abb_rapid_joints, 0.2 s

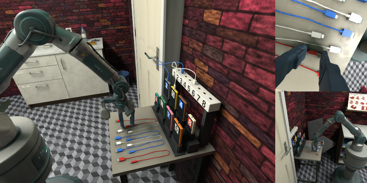R joints -4 44 100 0 37 -87, 588 40 762, -3 0 -100, -100 -2 3, 35. Torso joints 104. Base. Camera 559 -602 1360, 15 84 -52, 97 -22 -6
MoveAbsJ [-4.2,44.3,99.8,0.0,37.4,-86.9], vmax, fine, tool0;
g_MoveTo 35.1;
Set_torso [104.2];
Set_base [0.0,0.0,0.0];

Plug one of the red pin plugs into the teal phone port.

MoveAbsJ [-3.9,45.3,99.8,0.8,36.5,-88.2], vmax, fine, tool0;
Set_base [0.0,0.1,0.0];
